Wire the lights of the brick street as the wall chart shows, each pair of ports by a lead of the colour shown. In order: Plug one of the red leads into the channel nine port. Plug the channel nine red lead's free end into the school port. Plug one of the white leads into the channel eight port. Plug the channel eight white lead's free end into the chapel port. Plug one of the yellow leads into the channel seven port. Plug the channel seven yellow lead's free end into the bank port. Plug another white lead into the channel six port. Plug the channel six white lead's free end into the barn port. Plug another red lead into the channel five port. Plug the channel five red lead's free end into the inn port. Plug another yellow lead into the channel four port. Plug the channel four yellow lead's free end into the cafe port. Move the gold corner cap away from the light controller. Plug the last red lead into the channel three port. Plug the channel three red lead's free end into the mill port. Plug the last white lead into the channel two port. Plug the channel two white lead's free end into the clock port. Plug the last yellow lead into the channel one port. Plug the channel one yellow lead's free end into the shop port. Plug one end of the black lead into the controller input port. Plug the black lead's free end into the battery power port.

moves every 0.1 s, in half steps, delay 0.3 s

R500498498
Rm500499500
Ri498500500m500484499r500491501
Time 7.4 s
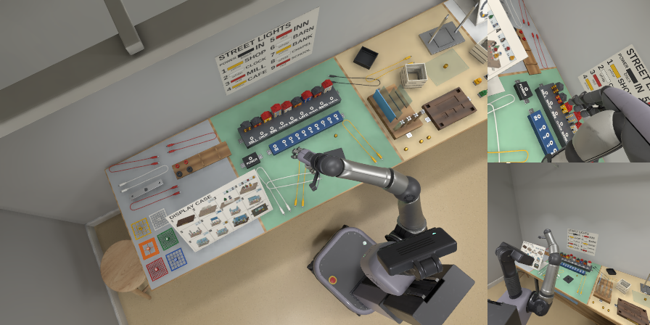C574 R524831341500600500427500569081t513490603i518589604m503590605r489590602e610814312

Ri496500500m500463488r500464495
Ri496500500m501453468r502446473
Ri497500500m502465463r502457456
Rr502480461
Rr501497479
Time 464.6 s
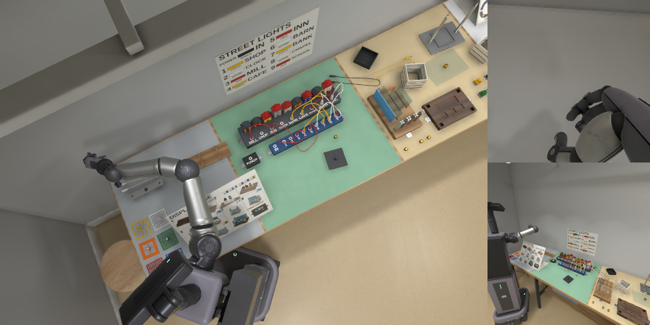C574 R309843357475569568404476490011t514523591i514556592m506536562r492534555e416808330

Re476430459
Re472434455
Re468438450
Re466444448
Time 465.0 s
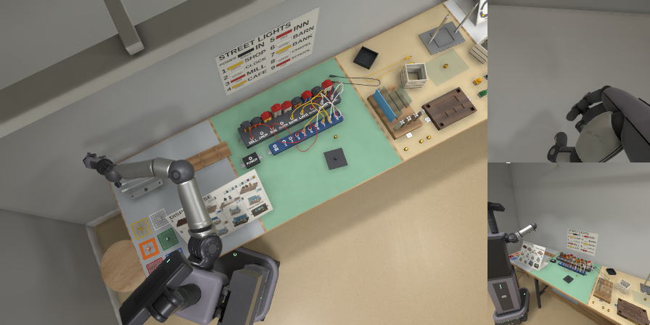C574 R309843357475569568404476490011t514523591i514556592m506536562r492534555e414797326

Re466452450
Re466458450
Re468466454
R502498498e472474461
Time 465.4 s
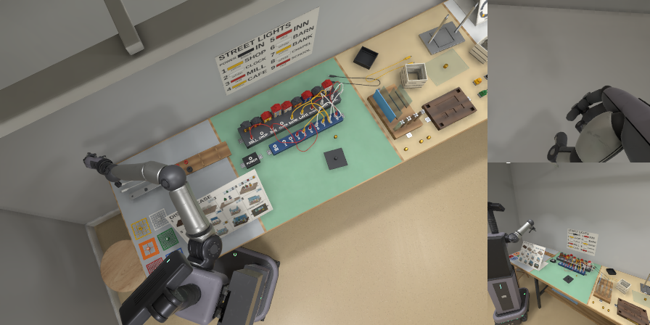C574 R309843357475569568404476490011t514523591i514556592m506536562r492534555e409787318

Re481484475
hold
hold
hold
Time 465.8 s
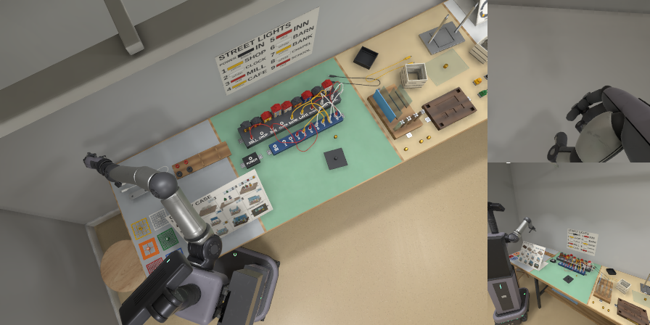C574 R309843358476569569404476490011t514523591i514556592m506536562r492534555e404780310

hold
R500506496494504498500
R502514494488510497500
R502530490474518495500
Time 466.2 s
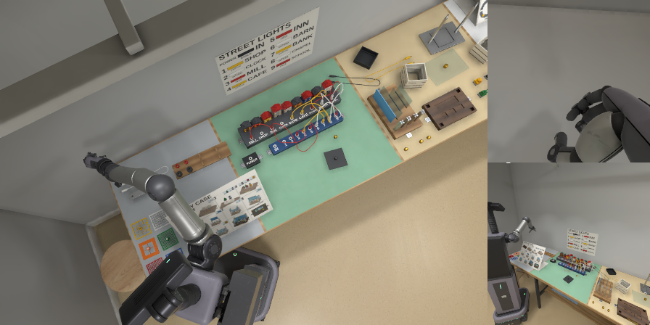C574 R309843358476569568403476490011t514523591i514556592m506536562r492534555e403779309

R505544486462528494500
R505556484452536496500
R505564482448542498500
R505568480444546501500
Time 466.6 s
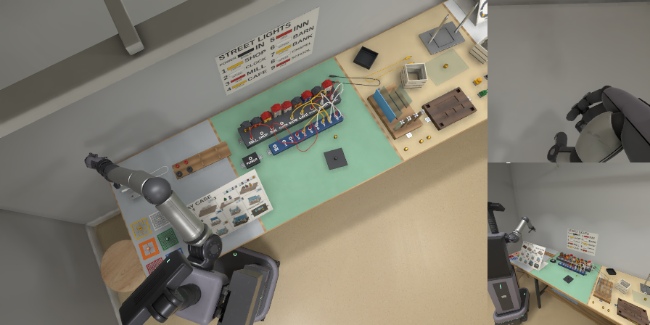C574 R310846357481575563403477498011t514523591i514556592m506536562r492534555e400779306

R505570478446548505500
R505568478447548510500
R507570478449550514500
R509570480451550516500
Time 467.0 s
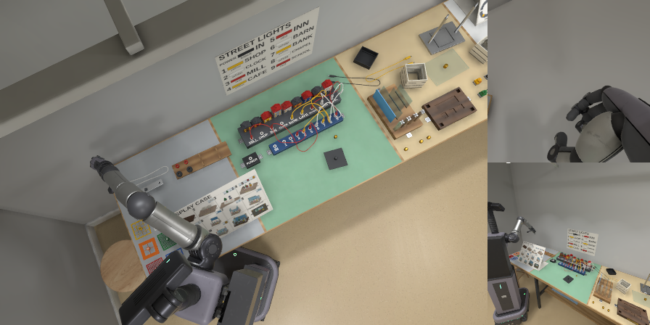C574 R311858354495591540405483527011t514523591i514556592m506536562r492534555e387780295

R509574480453552520500
R509574480455552522500
R509574480459552526500
R511572480465550526500
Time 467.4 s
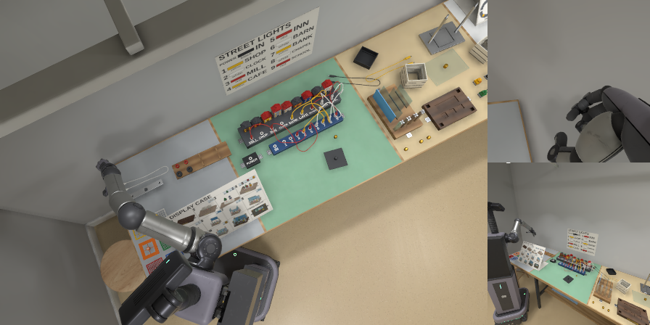C574 R312870350496599513418489557011t514523591i514556592m506536562r492534555e377788287

R511570478469548527500
R511566478473550527500
R507562478476552533500
R505562480480554537500
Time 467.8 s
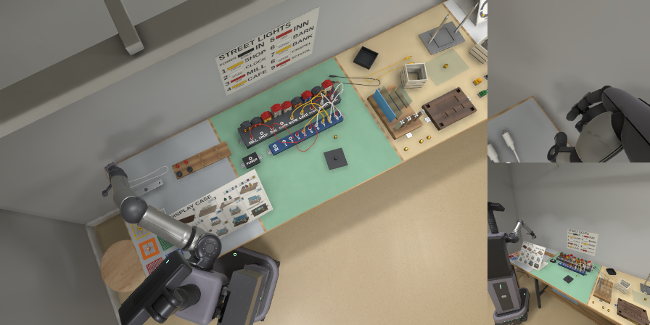C574 R313883346482598493440495580011t514523591i514556592m506536562r492534555e377792293

R503564478484556539500
R505570478488552539500
R507580476492548536500
R509584476497536528500
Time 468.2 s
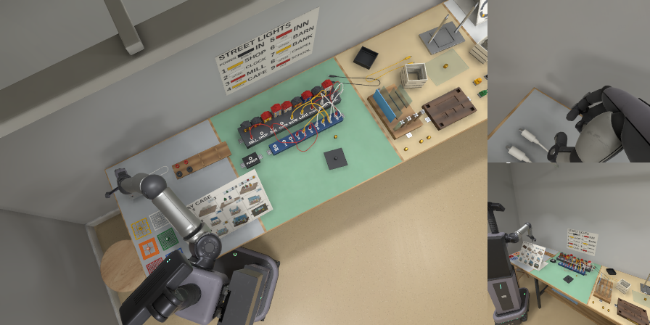C574 R314895343463592487467499594011t514523591i514556592m506536562r492534555e389800314

R509580476499524520500
R507564480499514512500
R505544484
R502524490
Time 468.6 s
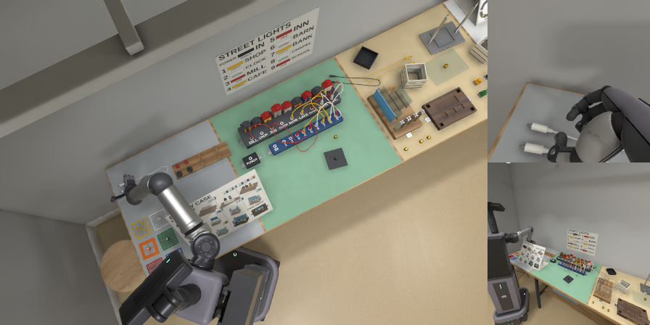C574 R314908340445583496492500600011t514523591i514556592m506536562r492534555e391815320

R502512494
hold
hold
hold
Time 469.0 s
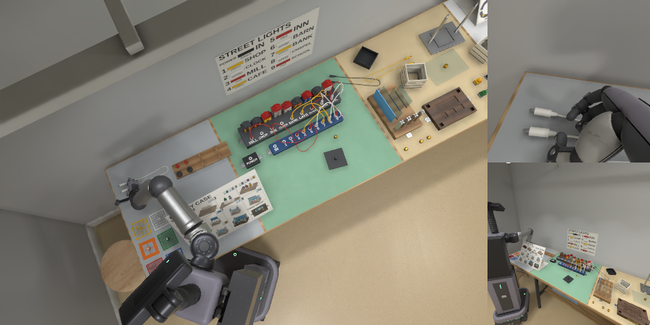C574 R315915337441581498496500600011t514523591i514556592m506536562r492534555e388823319

hold
hold
R502496498
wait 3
R494502498
R484510497
R472522497
R462530496
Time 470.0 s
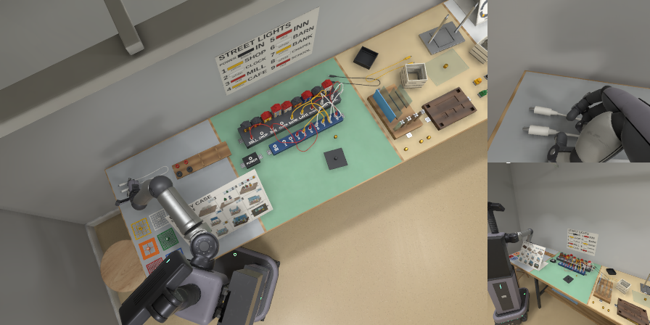C574 R315916337441581498496500600011t514523591i514556592m506536562r492534555e388823319

R464534498
R472532497
R484526497
R492518498
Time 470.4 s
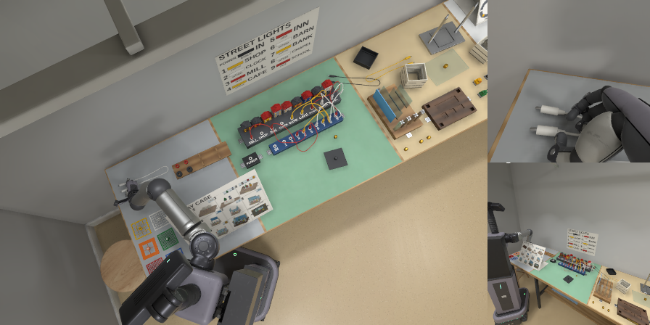C574 R311919337441581498496500600011t514523591i514556592m506536562r492534555e385826316

hold
hold
Rm499500501
Rt500504500i500496500
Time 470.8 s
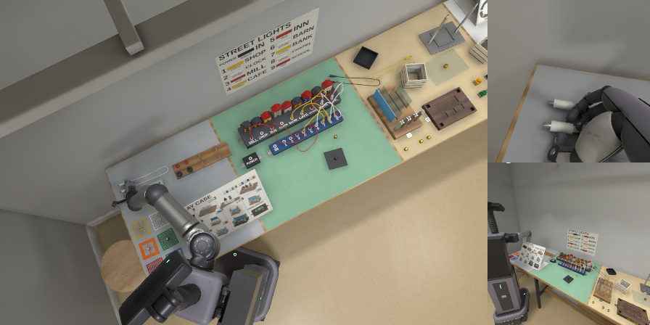C574 R307924337441581498496500600011t514523591i514556592m506536562r492534555e382832313

Rt500505500i500495500
Ri501495500
Ri501495500
Ri501495500
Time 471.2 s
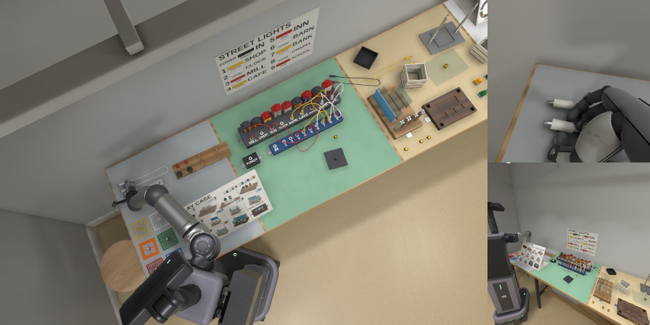C574 R307924337441581498496500600010t514524591i514555592m505536562r492534555e382832312

Rt500497499i500499499
Rt501507496i502491495m500500499r500500499
Rt502516491i503484489m501500497r500500498
Rt503521488i504480486r500500497
